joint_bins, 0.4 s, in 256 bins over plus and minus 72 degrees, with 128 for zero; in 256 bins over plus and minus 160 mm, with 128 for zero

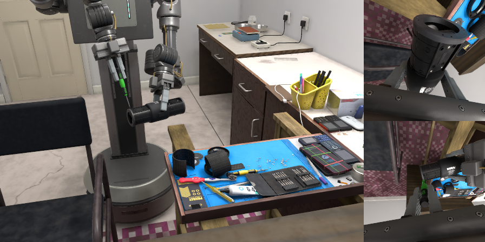R joints 117 2 -119 103 -49 -4 -11, 557 17 252, 38 21 -90, -39 92 5, 16. L joints 19 -2 -23 114 49 -94 -100, 573 142 122, 60 -22 -77, 79 31 53, 69. Torso joints 692. Camera 1620 47 611, -88 15 -46, 18 98 -3

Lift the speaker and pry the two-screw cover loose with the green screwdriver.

127 128 128 127 128 128 127 0 128 128 128 128 128 128 128 115 128
